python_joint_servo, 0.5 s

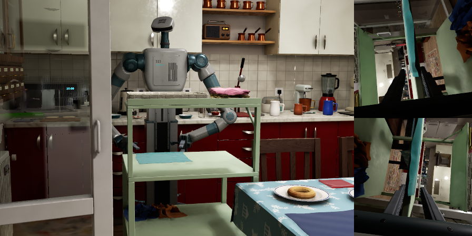R joints -28 32 -24 102 -139 -24 -110, 412 -232 804, 93 35 -10, 11 -1 99, 42. L joints 15 31 -97 100 -78 -70 22, 412 38 803, 93 -34 -11, -11 0 -99, 42. Torso joints 839. Base. Camera 2793 -467 1301, -97 20 -12, 20 98 1
right.servo_j([-0.494, 0.567, -0.425, 1.775, -2.425, -0.413, -1.923])
right.gripper.move(0.042)
left.servo_j([0.269, 0.533, -1.686, 1.753, -1.363, -1.227, 0.389])
left.gripper.move(0.042)
torso.move(0.839)
base.move(0.000, 0.000, 0.000)

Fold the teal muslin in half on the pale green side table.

right.servo_j([-0.494, 0.565, -0.426, 1.775, -2.425, -0.411, -1.924])
right.gripper.move(0.018)
left.servo_j([0.268, 0.532, -1.685, 1.752, -1.363, -1.227, 0.389])
left.gripper.move(0.022)
